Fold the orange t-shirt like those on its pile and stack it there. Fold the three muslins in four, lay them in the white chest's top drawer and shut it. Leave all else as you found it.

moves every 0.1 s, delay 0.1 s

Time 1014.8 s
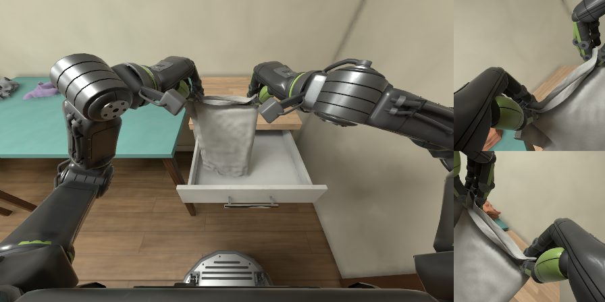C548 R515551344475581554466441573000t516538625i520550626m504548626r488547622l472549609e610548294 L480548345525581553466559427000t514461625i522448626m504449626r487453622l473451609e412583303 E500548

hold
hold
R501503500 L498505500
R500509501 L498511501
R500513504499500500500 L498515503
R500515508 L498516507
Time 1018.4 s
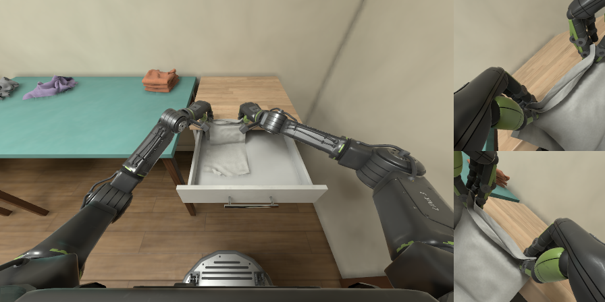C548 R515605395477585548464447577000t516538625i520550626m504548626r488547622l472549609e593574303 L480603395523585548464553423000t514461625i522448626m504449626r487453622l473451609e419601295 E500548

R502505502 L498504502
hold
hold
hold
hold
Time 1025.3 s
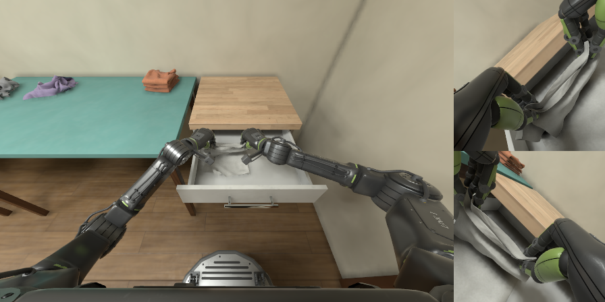C548 R518621371481589542463454581000t516538625i520551626m504548626r488547622l472549609e602584293 L483620370519589542463546419000t514461625i522448626m504448626r487453622l473451609e415614278 E500548

R503511489 L499512489499500501500
R503511489499500499500 L499512489499500501500
R503512490 L499512489499500501500e496502492
R503512490499501499500 L499513489499500501500
R503512491e502502497 L498513490499500501500
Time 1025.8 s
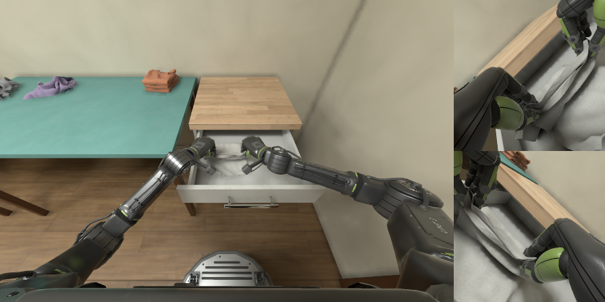C548 R518629365481590540462456581000t516538625i520551626m504548626r488547622l472549609e603588290 L483628364518590540462544419000t514461625i522448626m504448626r487453622l473451609e414617273 E500548

R503512492499500499500e502502497 L498513491499500501500
R503509494499500498500 L499510493
R503506496 L499507495
R502503498 L498503498
L498501499499499501500
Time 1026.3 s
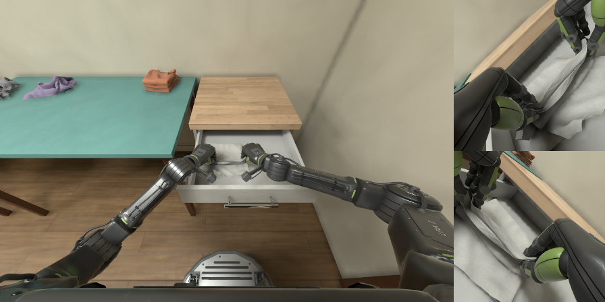C548 R518634362482591538461458582000t516538625i520551626m504548626r488547622l472549609e604589288 L484633361518590539462543418000t514461625i522448626m504449626r487453622l473451609e413619269 E500548

hold
L498499500500500500500
hold
hold
R503500498 L498500497
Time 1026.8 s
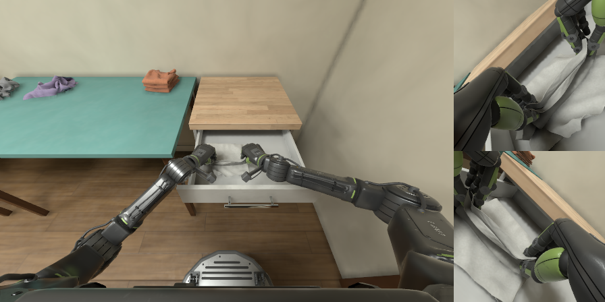C548 R518634362482591538461458582000t516538625i520551626m504548626r488547622l472549609e604590288 L484633361518591538462542418000t514461625i522448626m504448626r487453622l473451609e413619269 E500548

R503502496500501500500 L498502495
R502502495 L498503494
R502502495 L498503494
R502502495 L498502494
R502502495 L498502495
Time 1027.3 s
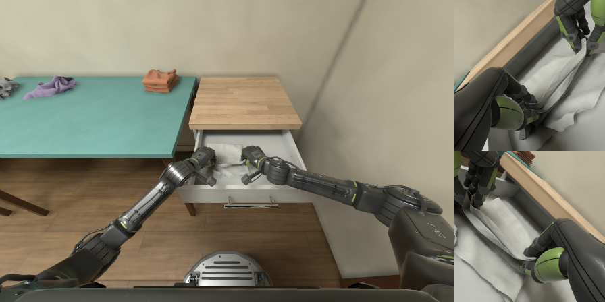C548 R518635359482591538462458582000t516538625i520551626m504548626r488547622l472549609e604591286 L484635358518591538462542418000t514461625i522448626m504448626r487453622l473451609e413620267 E500548

L498501497
hold
hold
R500499499500500500500 L500499499500500500500
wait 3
R500499499 L500499499
hold
hold
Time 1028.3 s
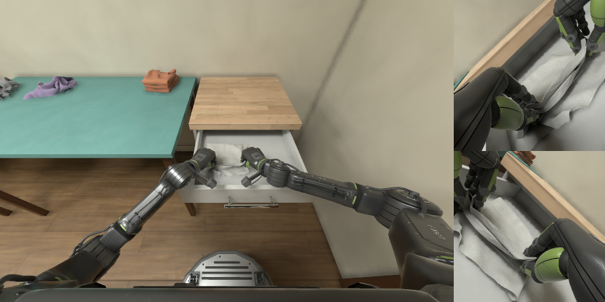C548 R518636358482591538462458582000t516538625i520550626m504548626r488547622l472549609e604592286 L484636357518591538462542418000t514461625i522448626m504448626r487453622l473451609e413620266 E500548

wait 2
Rt501514495i500493497m500498498r499504501l499504500 Lt502484494i498509497m500502498r500496500l499497500
Rt500500498i501507501m500510500r499514501l498513501 Lt501499498i499496500m499493499r499487501l498490501
Rt499489500i500515501m500515500r500517500l499520501 Lt501511499i499491499m500486500r500482501l499483501
Rt499486500i500518501m501518500r500517499l501518500 Lt501515499i499484500m500488499r500483500l500482500
Ri500516499m500512499r501510499l502510499 Lt500515500i499484499m500488500r501490499l501488499
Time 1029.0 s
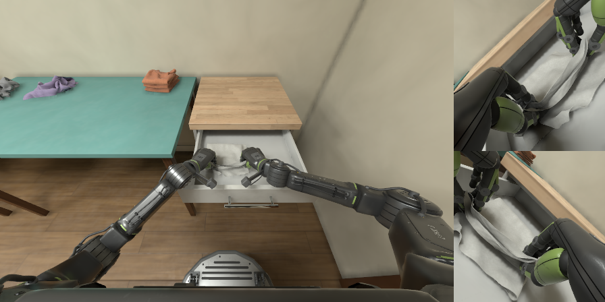C548 R518636358482591538462458582009t515534624i521558627m504559626r487561622l471564610e604592286 L484636357518591538462542418008t515465624i521444627m504439625r487439622l471439610e413621266 E500548

Rt500494500i500508498m500507499r500506500l501504499 Lt500507500i500490499m500494500r500494499l501494499
Ri500502499m500503500 Lr500497500l501497499
Rl500501500
Ll500499500
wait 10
R499498499 L500498499
hold
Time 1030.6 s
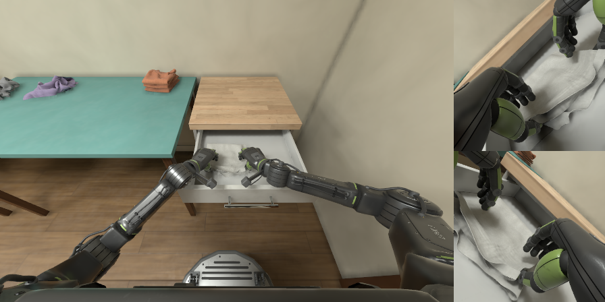C548 R518636358482591538462458582029t515525624i521569625m504569625r487569622l472571609e604592286 L484636357518591538462542418029t515475624i521431625m504431625r487431622l472429609e413621266 E500548

hold
R500499499
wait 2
R502499498 L498499497500500501500
R503499496500500499500 L497499495
R502498494 L498498493
R501498492499500499500 L499498492
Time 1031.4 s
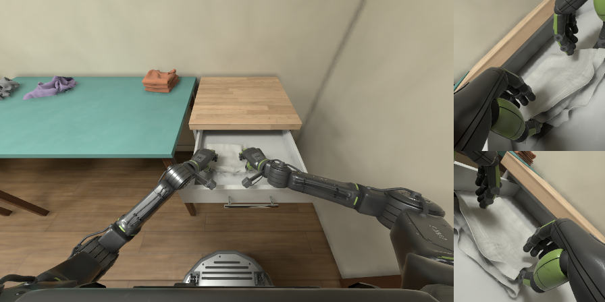C548 R519636357483591538462458582029t515525624i521569625m504569625r487569622l472571609e605592285 L483636356517591538461542418029t515475624i521431625m504431625r487431622l472429609e413620265 E500548

R501498491 L499499491499500500500
R500498491499500500500 L499498490
R500497490499500499500 L500497490498500501500
R500497490498500499500 L500497491
R499496491498500499500 L500496492498500501500
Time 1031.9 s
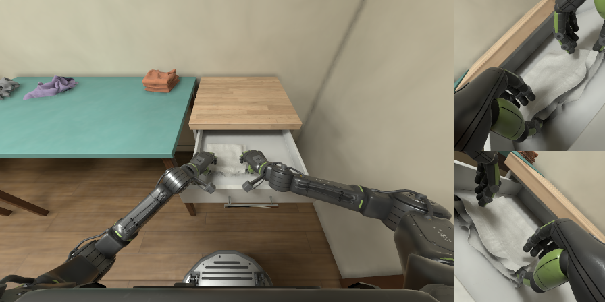C548 R519635352484592536461460583029t515525624i521569625m504569625r487569622l472571609e606591284 L483635351516592536461540417029t515475624i521431625m504431625r487431622l472429609e411621263 E500548

R500495492498500499500 L500495492497500501500
R499495493498500499500 L500495493498500501500
R500496495498500499500 L500496495499500501500
L500497497499500500500
hold
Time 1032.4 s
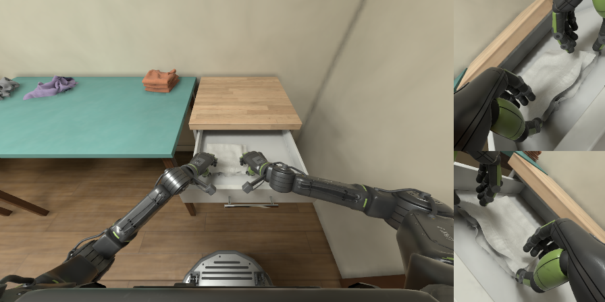C548 R519633349485593533461464585029t515525624i521569625m504569625r487569622l472571609e607590284 L483633348515593533461536416029t515475624i521431625m504431625r487431622l472429609e411621263 E500548

hold
R499490499 L500490499
R499479498 L500480499
R499470498e504484507 L499471499
R500464497 L499465499
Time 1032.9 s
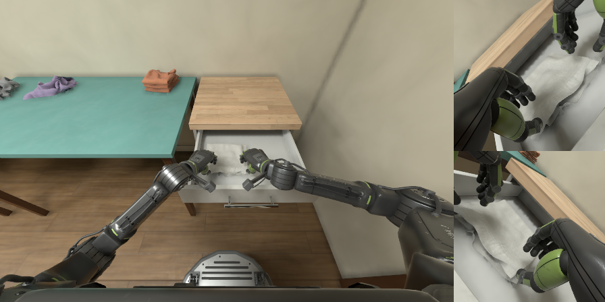C548 R519629349485593533461464585029t515525624i521569625m504569625r487569622l472571609e608588285 L483629347515593533461536415029t515475624i521431625m504431625r487431622l472429609e411620265 E500548

R502462497501500501500 L496462499
R505463496501501501500 L493463498502499499500
R509463496502502501500 L489463497503498499500
R512463495504503501500 L485463496503497499500
R515464495505503502500e513482492 L482464496504497498500
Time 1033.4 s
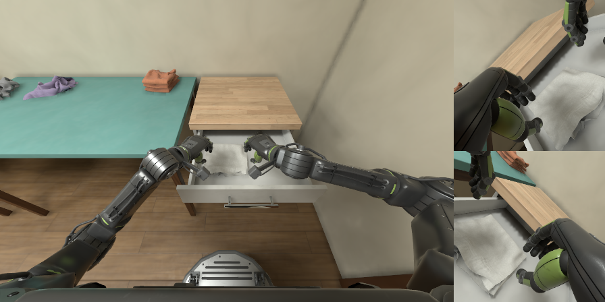C548 R522608347485592536463461584029t515525624i521569625m504569625r487569622l472571609e612579286 L479608347515592536463539416029t515475624i521431625m504431625r487431622l472429609e410615272 E500548

R516465495505503502500 L481465495505497498500
R517464495504503502500 L480465495504496498500
R516465495503503501500 L481465495504496498500
R516465495503504501500 L482465495504497499500
R516466494503504501500 L482465495503497499500
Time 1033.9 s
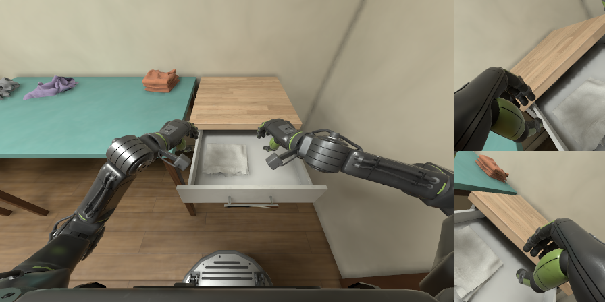C548 R531588345484589544470454583029t515525624i521569625m504569625r487569622l472571609e619569281 L469588344516588544470547417029t515475624i521431625m504431625r487431622l472429609e404610276 E500548

R517465494503503501500 L482465495503497499500
R517466494503503501500 L482466495503497499500
R518466494503503501500e510480485 L482465494502496499500
R518467494502503500500 L482467494502496500500
R514474495502503500500 L485474495502497500500
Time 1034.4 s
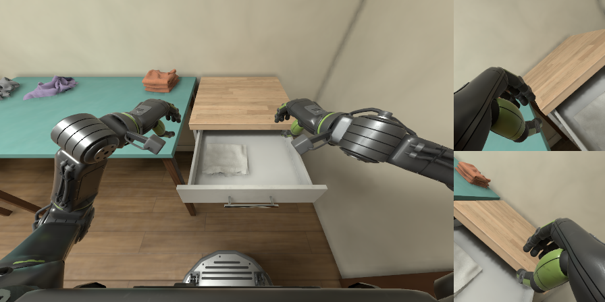C548 R541570342485586550476448582029t515525624i521569625m504569625r487569622l472571609e625560274 L459570342514586550476552418029t515475624i521431625m504431625r487431622l472429609e400601282 E500548

R510482496 L489482496
R505490498 L495491498
hold
R500499500 L500499500
hold
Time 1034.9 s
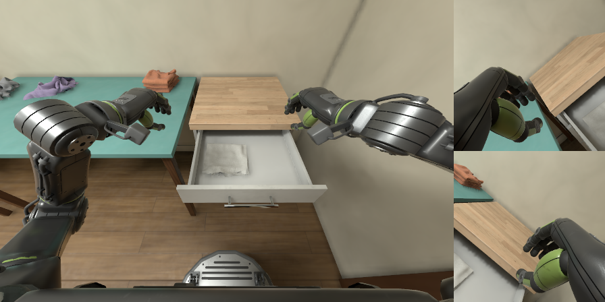C548 R545563341486585551478447582029t515525624i521569625m504569625r487569622l472571609e627556270 L455564341513585551478553418029t515475624i521431625m504431625r487431622l472429609e398596285 E500548

hold
R500495499e500496501 L500496499e498495499
R500489499e500489501 L500489499e498488499
R499481500e500482501 L499481499e499482500
R499476500e499479502 L499475499e500477503
